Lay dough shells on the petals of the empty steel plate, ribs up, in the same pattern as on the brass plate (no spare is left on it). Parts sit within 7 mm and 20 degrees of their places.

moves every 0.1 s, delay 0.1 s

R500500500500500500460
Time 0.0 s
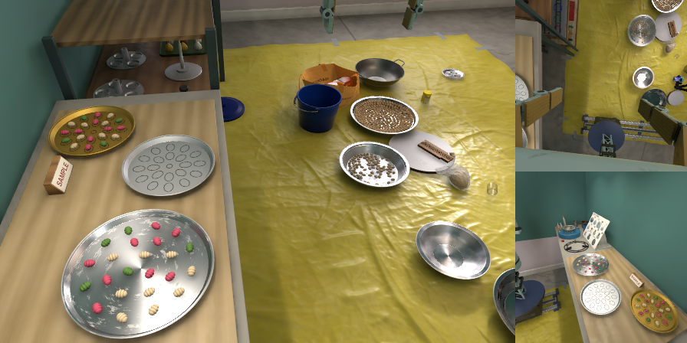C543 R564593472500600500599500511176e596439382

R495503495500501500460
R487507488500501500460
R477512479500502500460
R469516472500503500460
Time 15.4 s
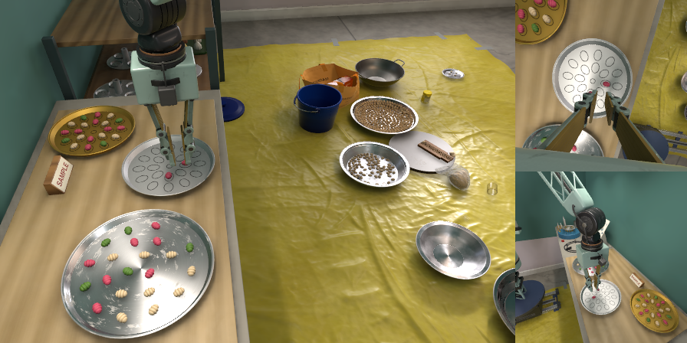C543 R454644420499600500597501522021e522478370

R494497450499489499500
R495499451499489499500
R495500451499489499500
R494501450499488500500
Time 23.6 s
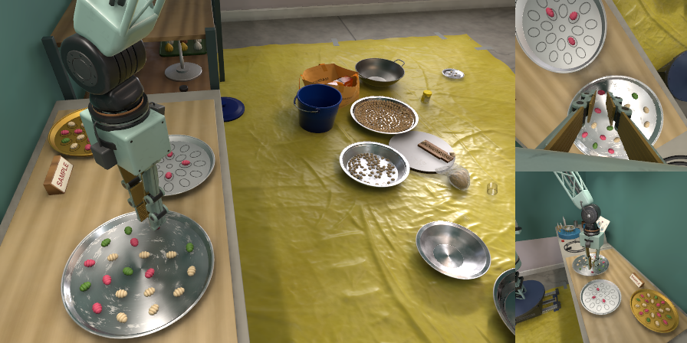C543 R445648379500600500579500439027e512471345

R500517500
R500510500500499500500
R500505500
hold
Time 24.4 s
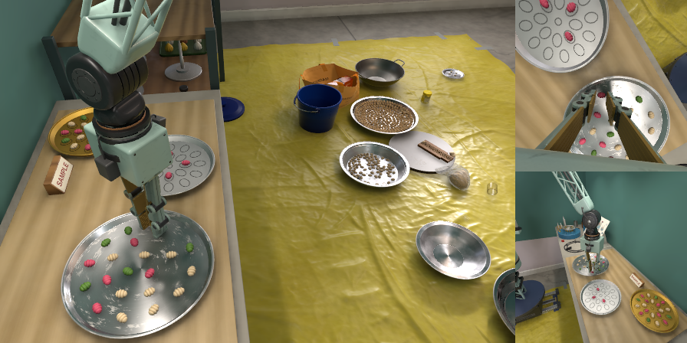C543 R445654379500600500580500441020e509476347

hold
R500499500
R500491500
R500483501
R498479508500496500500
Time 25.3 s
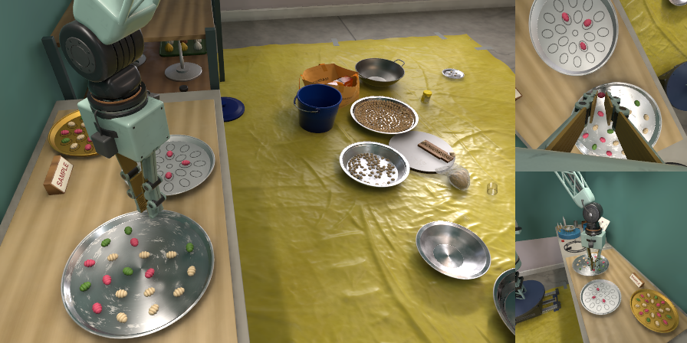C543 R444644386500600500586500450019e513472348

R491499538500482500500
R491500539500482500500
R491500540501482501500
R492501539501482501500
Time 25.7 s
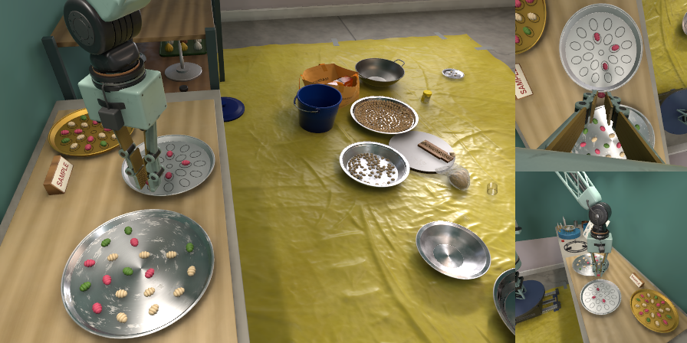C543 R440643404501600499598499478019e514480360

R492502538501482501500
R492506536501483501500
R493508532502486501500
R495510523502490501500
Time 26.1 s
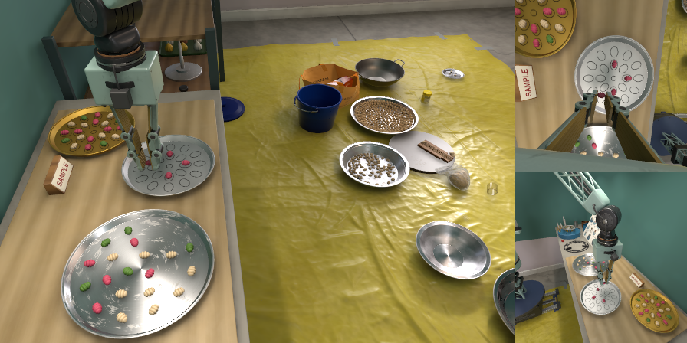C543 R437644419501600498600499502019e513487367

R497509514501493501500
R498505506
hold
hold
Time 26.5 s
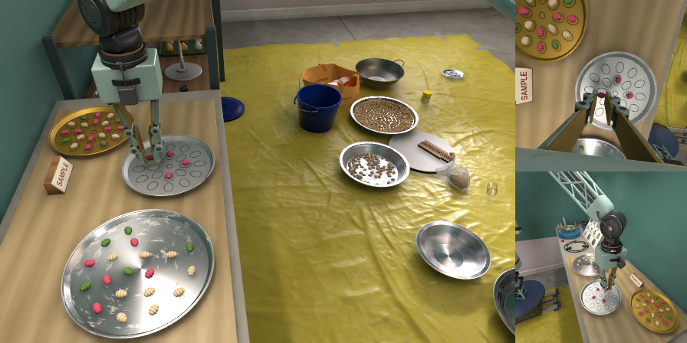C543 R435647426500600499599500513019e512493371

R500500500
R500502500501500500500
R500508500
R500515500
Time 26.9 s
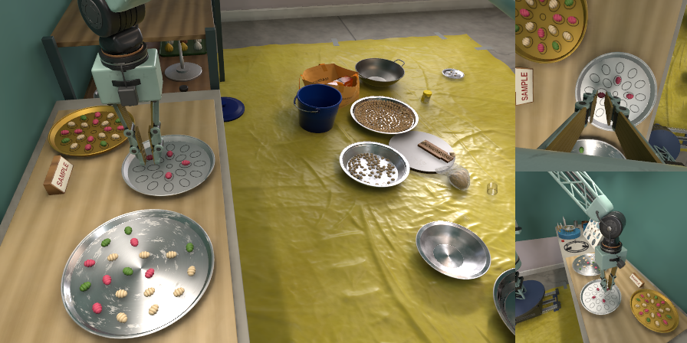C543 R435648426500600500599500513019e512493371

R500516500
R500511500
R500505500
R500503500500500500508
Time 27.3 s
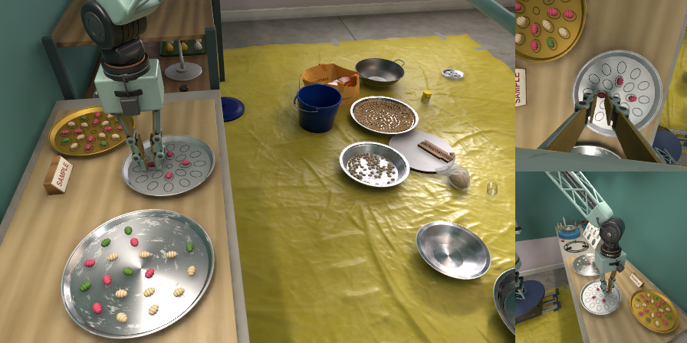C543 R435653426500600500599500513019e511496371

hold
hold
hold
R500498500
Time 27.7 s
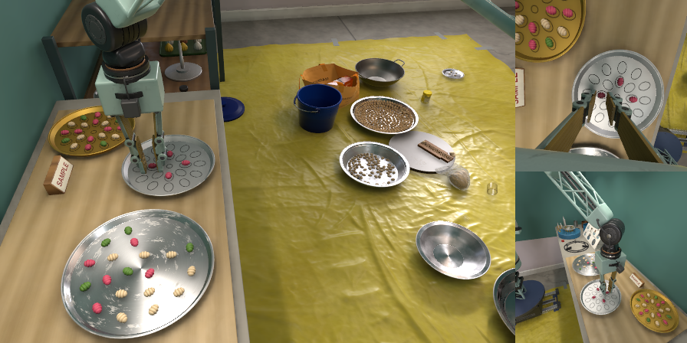C543 R435654426500600500599500513027e511497372

R500491500
R500483498
R501480488
R503482477
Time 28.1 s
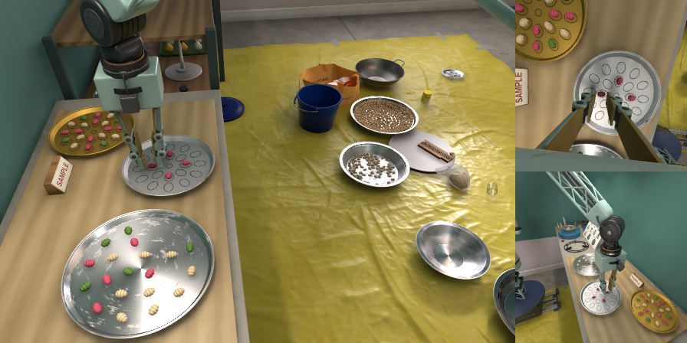C543 R435650426500600500599500513027e512494371

R505485464
R507489455
R507494450
R507497448
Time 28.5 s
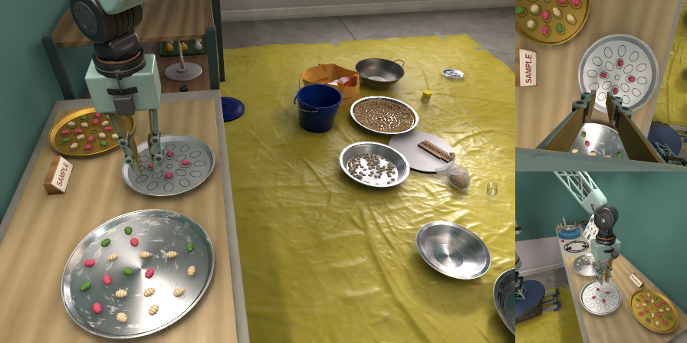C543 R437644411499600501599501513027e513483362

R508499446499501499500
R508499446
R507501447
R507502448
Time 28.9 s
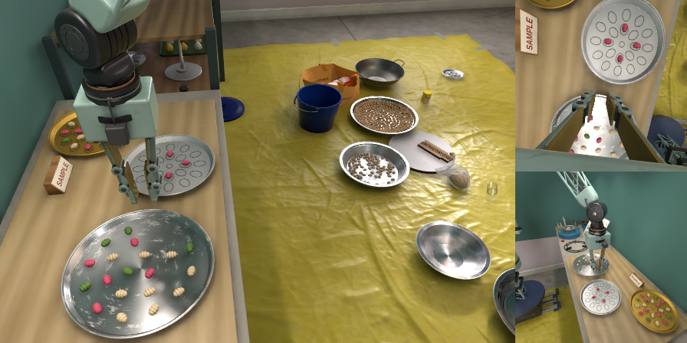C543 R440643388499600502599501512027e513473349

R507505451
R506507457
R505510469
R503509481
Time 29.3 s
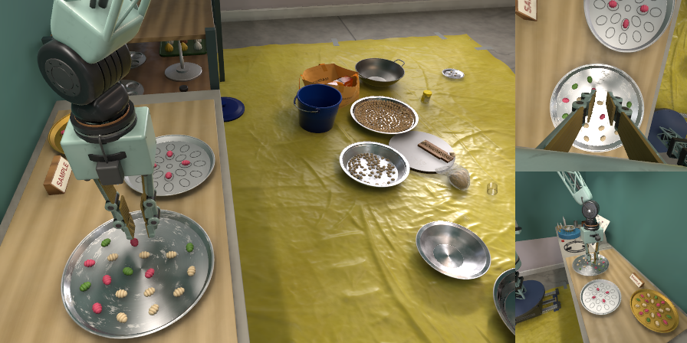C543 R443645367499600502599501512027e511468337

R501505491
hold
hold
hold
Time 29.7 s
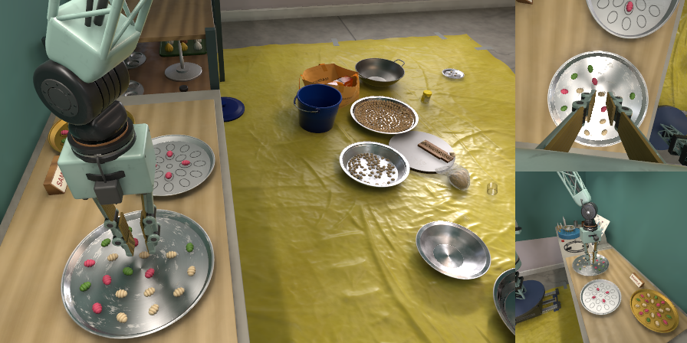C543 R444647362500600501599500512027e510468335

R500509501
R500516501500501500500
R500517500
R500510500
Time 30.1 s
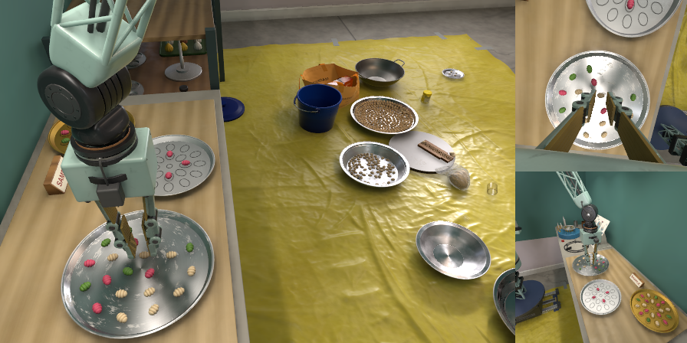C543 R444652362500600500599500511027e507472336

R500505500
R500503500
hold
R500500500500500500492
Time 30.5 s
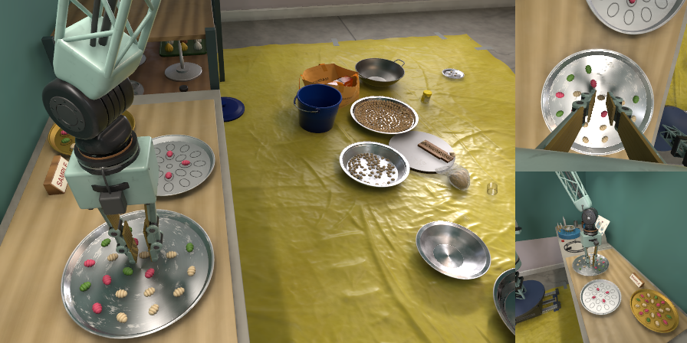C543 R444654362500600500599500511027e507473336

hold
hold
hold
R500499500
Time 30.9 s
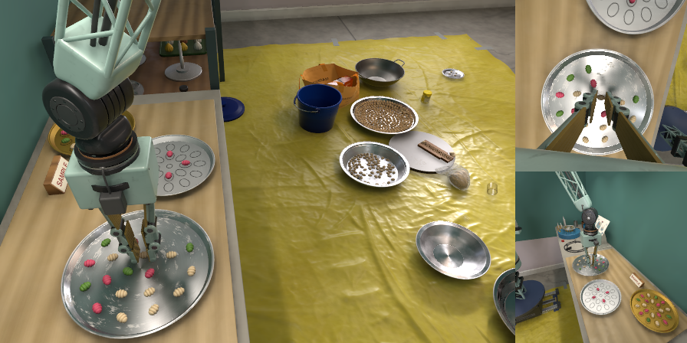C543 R444654362500600500599500511020e507473336

R500492500
R500483502
R502479510500504500500
R503481522499508500500
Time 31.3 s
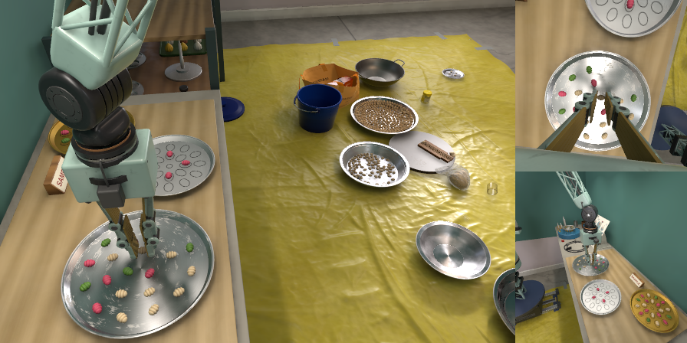C543 R444648364500600501600500509020e510469336

R504486534499512500500
R506490543500516500500
R507495548500518500500
R507498550500518500500
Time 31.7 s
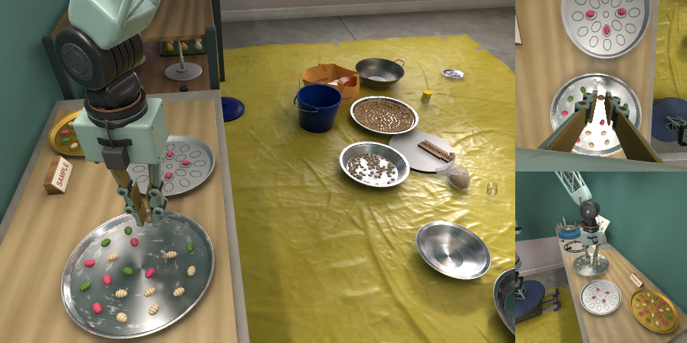C543 R447643381500600499599500487020e515469346

R507500551501518500500
R507500551501518500500
R506501551501518500500
R507503550501518500500
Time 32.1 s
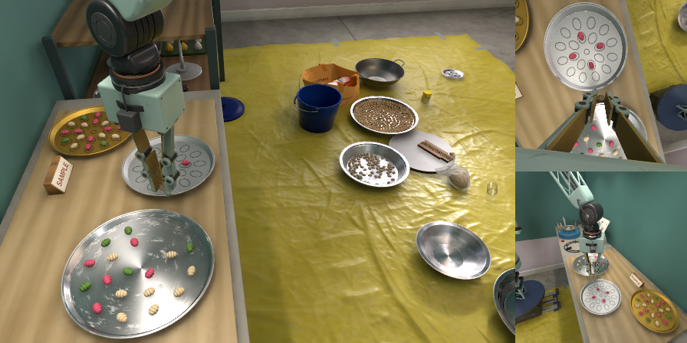C543 R450643403500600499592499460020e518474359

R507505546502516500500
R506507541502514500500
R503509529502511500500
R502509518502507500500
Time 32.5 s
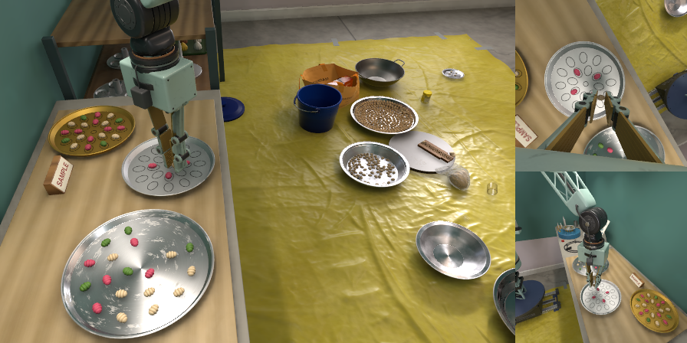C543 R452646419500600498582499443020e520479368

R501505508
hold
hold
hold
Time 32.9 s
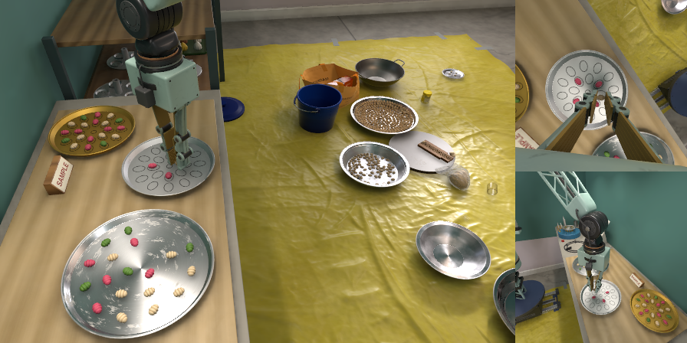C543 R453647423500600500580500439020e520482371

hold
R500508500
R500515500
R500516500
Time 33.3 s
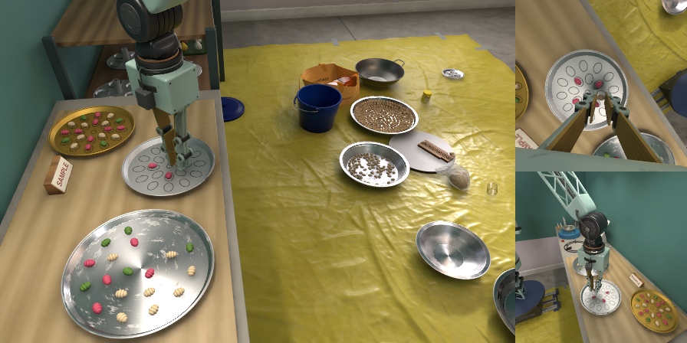C543 R453651423501600500580500440020e519484371

R500510500
R500505500
R500504500500500500508
hold
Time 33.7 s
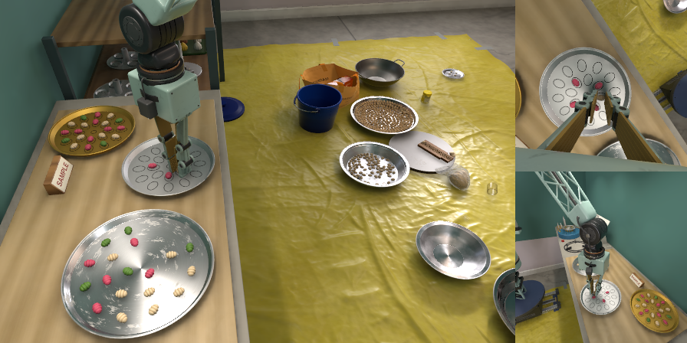C543 R453654423500600500580500440020e519485372

hold
hold
R500498500
R500491500
R500483499
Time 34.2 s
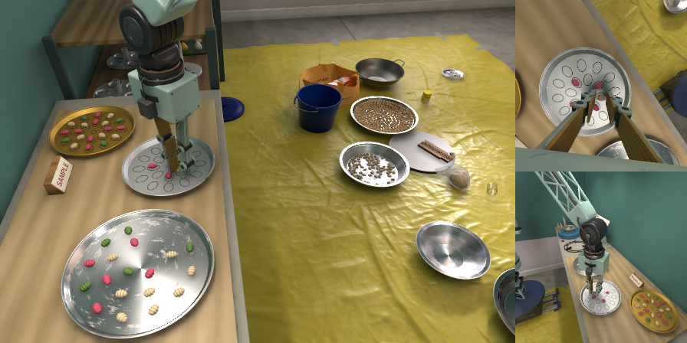C543 R453654423500600500580500440028e518485372

R501480492500496500500
R502481483500492500500
R504486473500488500500
R504489467500485500500
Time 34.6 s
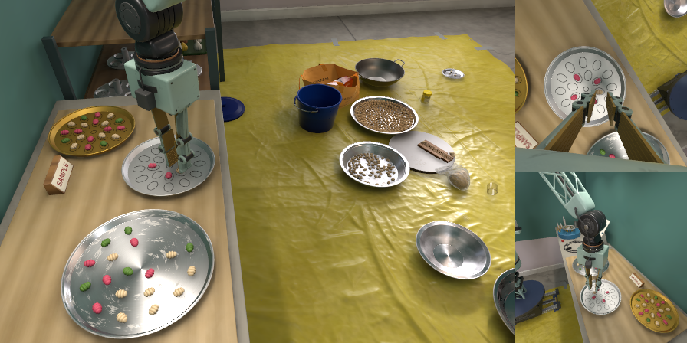C543 R453645418500600501584501446028e521476366

R505494463499483499500
R506497462499482499500
R506500461499482499500
R506500461499482499500
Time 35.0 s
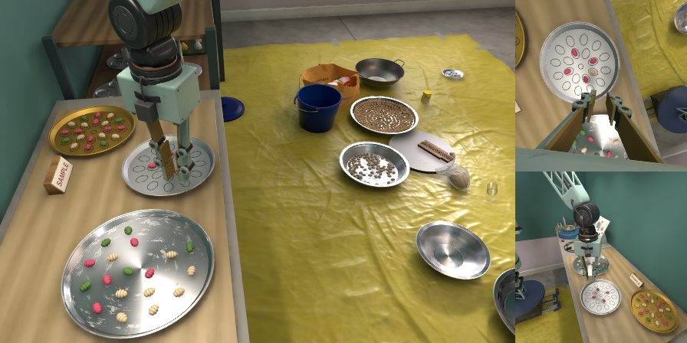C543 R456643402500600501595501470028e521469357

R505499461499482499500
R505500461499483499500
R505500461499483500500
R506500461498482499500
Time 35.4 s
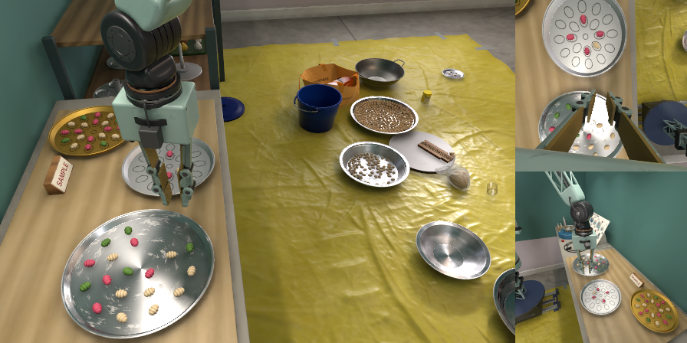C543 R458643387500600501600500493028e520465350

R506500462498482499500
R505500462499482499500
R506500461499482499500
R505500461499482500500
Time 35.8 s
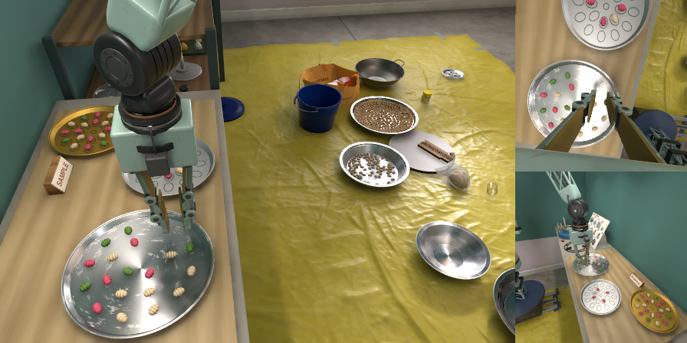C543 R460643370500600501598500521028e519460340

R506500462499483500500
R505501462499483499500
R505505464498484499500
R504508469498486499500
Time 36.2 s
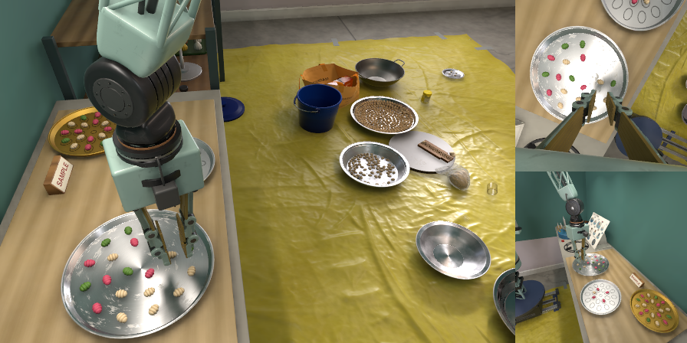C543 R462643353499600502589500546028e518457330

R504509477499489499500
R502509485499493500500
R501506493
hold
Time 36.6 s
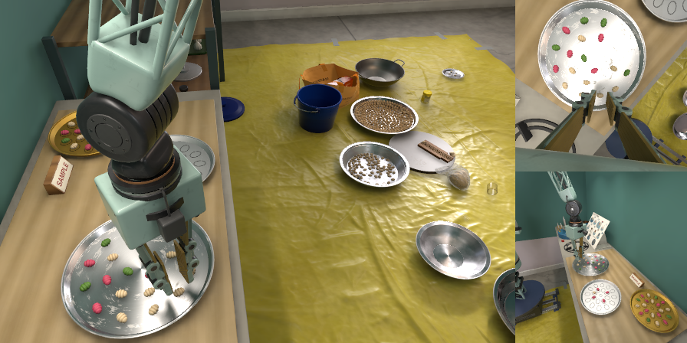C543 R464647342500600501580499560028e515457324

hold
hold
R500508500
R500516500500501500500
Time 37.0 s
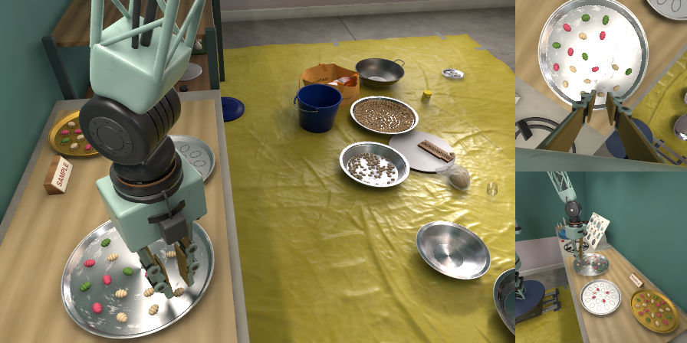C543 R464647342500600500580500560028e515458325

R500516500
R500510499
R500505500
R500504500
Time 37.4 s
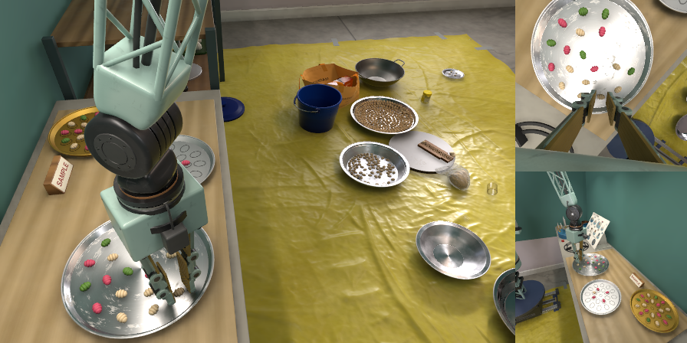C543 R464653342500600500580500560028e512462326

hold
hold
hold
R500499500500500500492
hold
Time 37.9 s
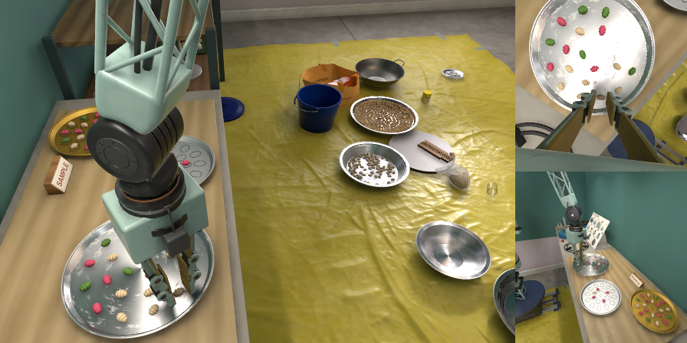C543 R464654342500600500580500560028e511462326

R500500500
hold
hold
hold
R500496500
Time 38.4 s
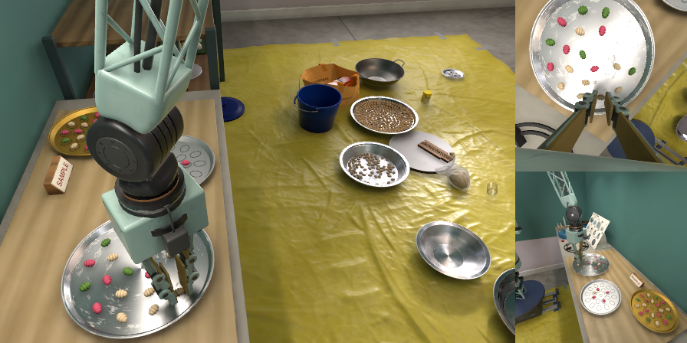C543 R464654342500600500580500560020e511462326

R500487500
R500480506
R498480516500499500500
R495484529499498499500
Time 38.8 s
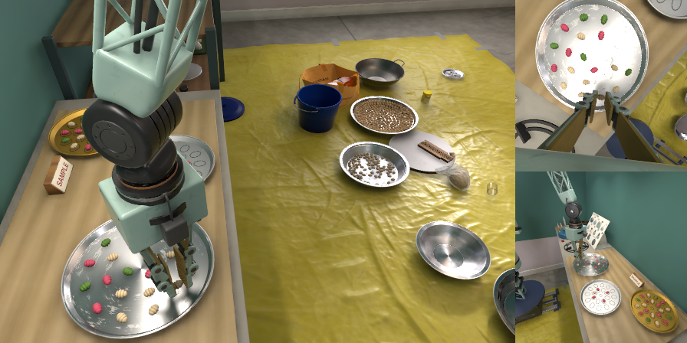C543 R464648344499600501580500560020e514459325

R494488539499497499500
R493493547500496500500
R493497550501496500500
R493499551501496500500
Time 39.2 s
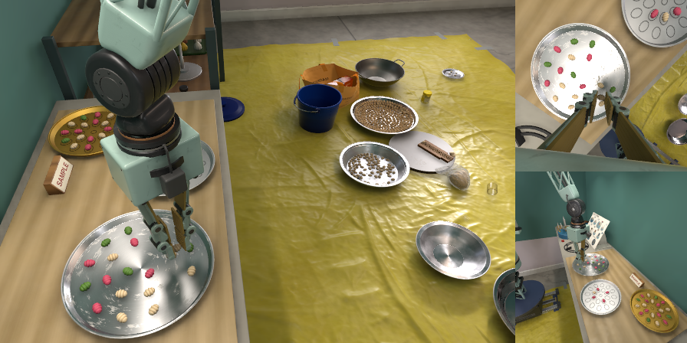C543 R461643361500600499577500564020e518458334

R493500551501495500500
R493500551501495501500
R492500551502496501500
R492500552502496501500
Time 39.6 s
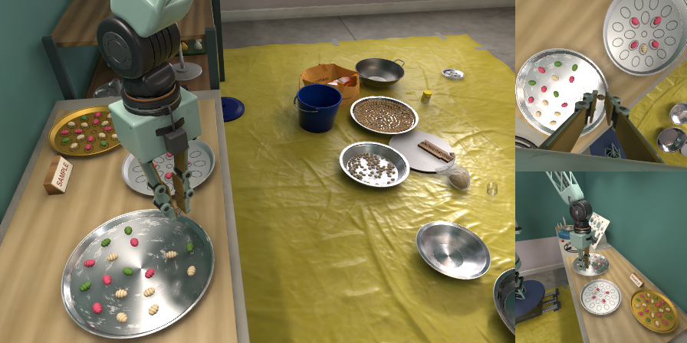C543 R458643383500600498572501569020e520464347

R492501551502496500500
R493501552502496500500
R493501551502496501500
R493502551502495501500
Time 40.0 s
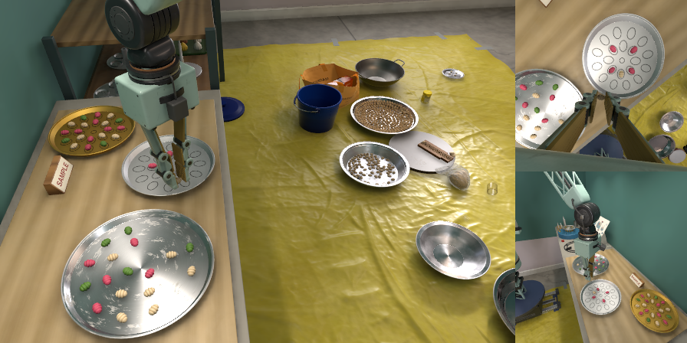C543 R455643408501600499567500574020e521473363

R493502551502495501500
R492504548502496501500
R493507544501497501500
R494509536502497501500
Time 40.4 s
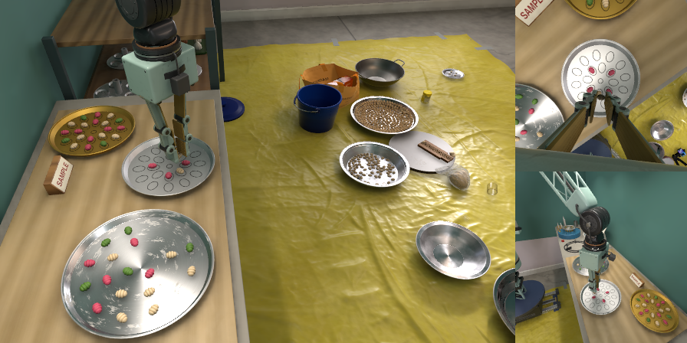C543 R452644427501600498563501578020e521481371

R496510525
R498507513502499501500
hold
hold
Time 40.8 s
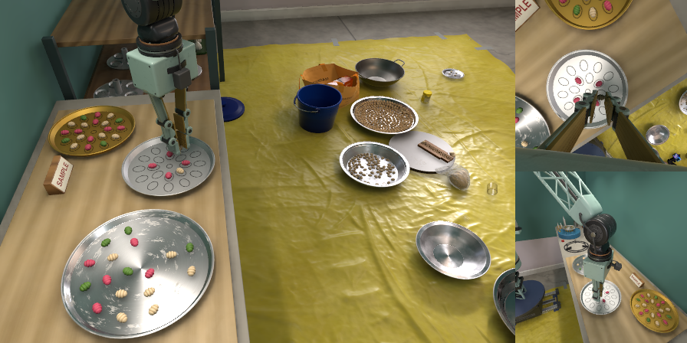C543 R451647437501600499561501580020e521489378

hold
hold
hold
hold
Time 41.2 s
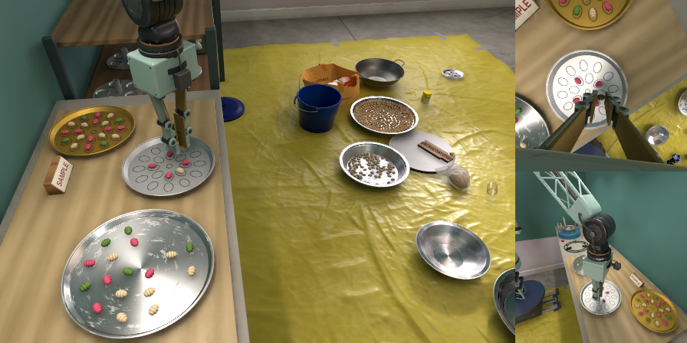C543 R451647436500600500560500580020e521488378

hold
R500509500
R499516500
R499517500
R500510499
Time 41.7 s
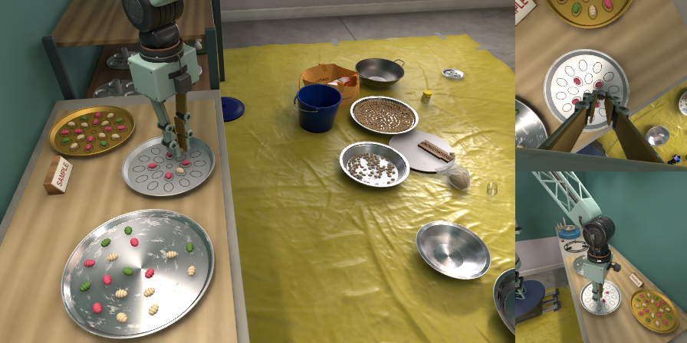C543 R451651436500600500561500580020e520490378

R501506500
R500503500500500500508
R500501500
hold
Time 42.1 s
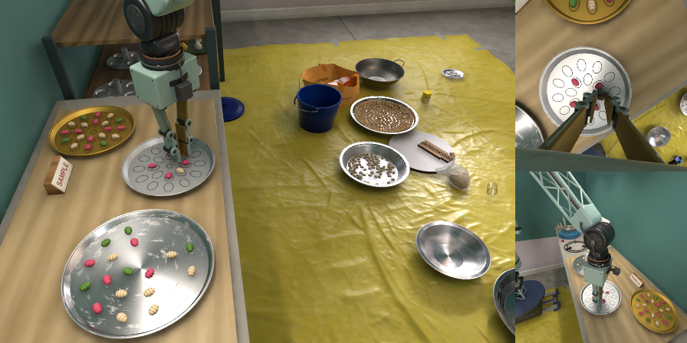C543 R451654436500600500561500580020e519492379

hold
R500498500
R500491500
R500483499
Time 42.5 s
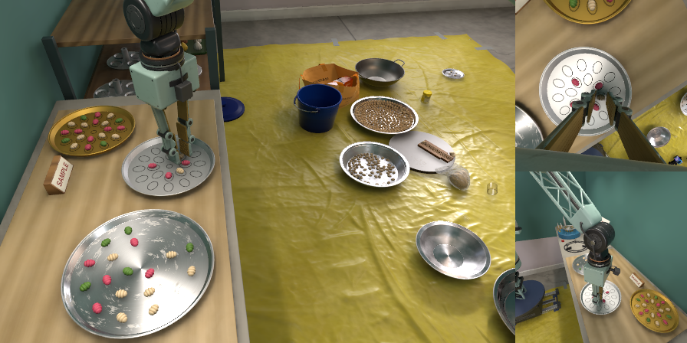C543 R451653436500600500561500580028e520491379

R500479490500501500500
R500482478500502500500
R500486465500503500500
R500489457500503500500
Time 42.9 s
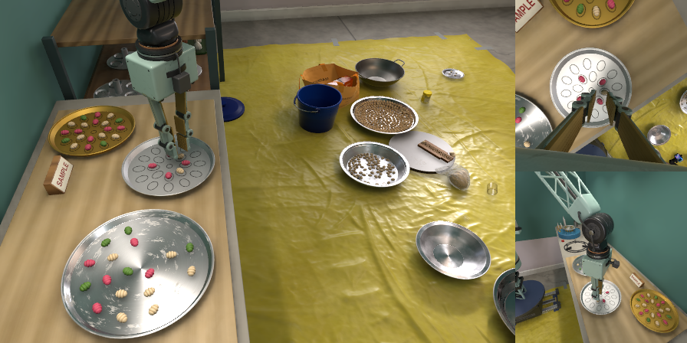C543 R451646432500600500562500579028e521485375

R500494451500503499500
R500497449499503499500
R500499449499503499500
R500500450499504499500
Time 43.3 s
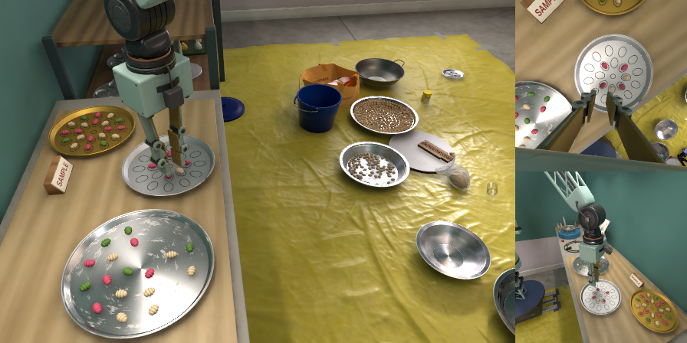C543 R451643411499600501566500576028e520475363

R500500449498504499500
R500501449498503499500
R500499449498503499500
R500500449499504499500
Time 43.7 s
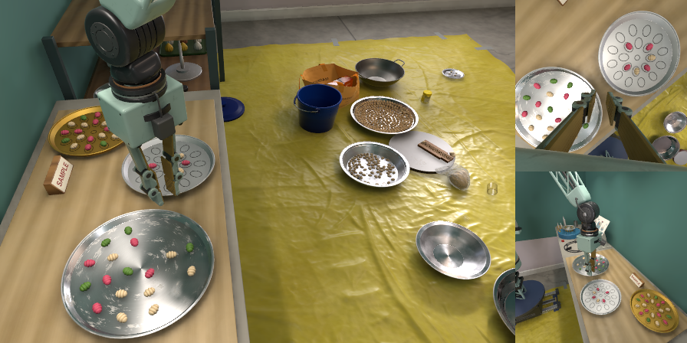C543 R451643389500600501570499572028e517468350

R500500450499504500500
R500500449498503500500
R500501450498503500500
R500503450498504499500
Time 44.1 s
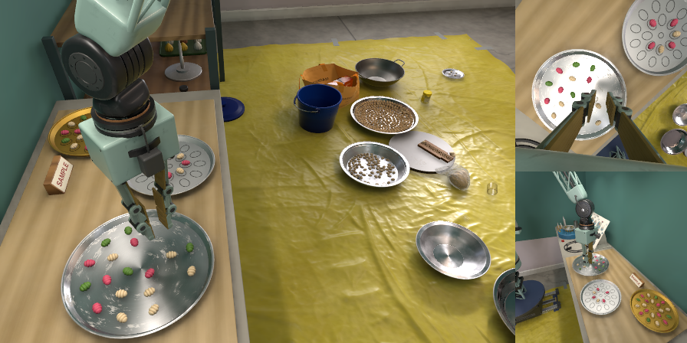C543 R451643367499600502574499568028e515463337

R500504453498503499500
R500507460499503500500
R501509471
R500508481498501500500
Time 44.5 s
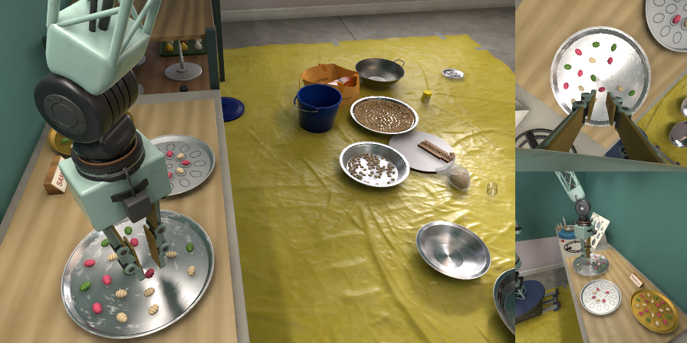C543 R451645347500600502577499564028e512462325

R500506491
hold
hold
hold
